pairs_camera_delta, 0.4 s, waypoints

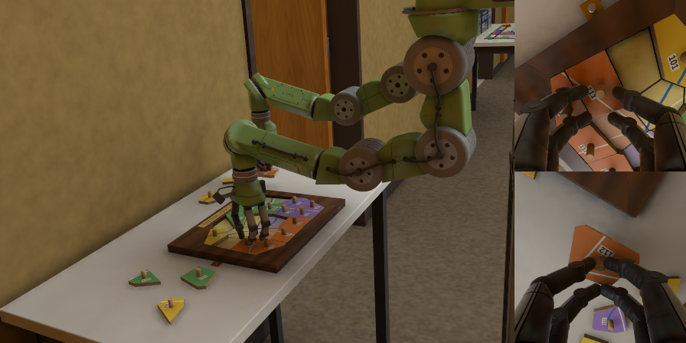R 25 -22 1861, 9 94 33, -100 8 4, 7, tips 18 -12 147, 18 11 147, -18 6 146, -18 -6 146. L -13 159 1441, 10 94 33, -48 -24 84, 26, tips 18 21 146, 18 -21 146, -18 -18 146, -18 18 146. Base. Camera 657, -10 -94 -32

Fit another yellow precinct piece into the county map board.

R: position x=-13 y=+26 z=-107 rotation rx=-2.7 ry=-25.4 rz=-9.2 grip=-7 thumb thumb_x=+0 thumb_y=+8 thumb_z=-3 index index_x=+0 index_y=-11 index_z=-4 middle middle_x=+0 middle_y=-8 middle_z=-4 ring ring_x=+0 ring_y=+8 ring_z=-4 | L: position x=-22 y=-12 z=-37 rotation rx=+0.2 ry=+2.5 rz=+0.9 grip=+4 thumb thumb_x=+0 thumb_y=+2 thumb_z=+0 index index_x=+0 index_y=-3 index_z=+0 middle middle_x=+0 middle_y=-5 middle_z=+0 ring ring_x=+0 ring_y=+6 ring_z=+0 | base forward=+0 left=+0 turn_left=+0.0
